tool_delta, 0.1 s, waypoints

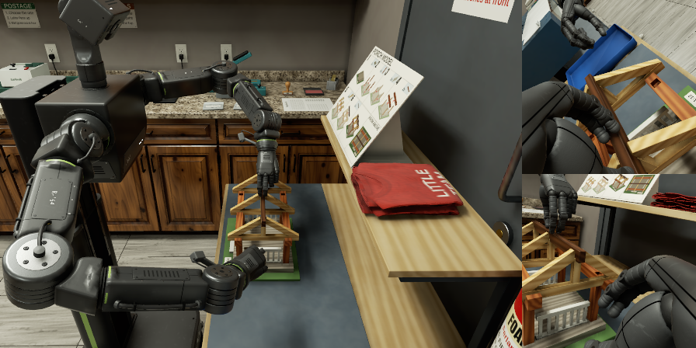R -37 605 636, -15 76 63, 76 -32 56, 30, tips 12 18 104, 19 61 105, 5 60 105, -8 34 56, -18 33 51. L 7 571 907, 0 100 0, -1 0 100, 32, tips 13 -17 104, 20 -62 105, 5 -61 105, -8 -34 55, -18 -33 50. Base. Camera 812, 0 50 87, 100 0 0

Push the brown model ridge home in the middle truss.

R499500500500500500501t500500500i499501500m500500500r500500500l501500499 L501503492500501500502t500499500i500496500m500498500r500500500l500500499 B500500500
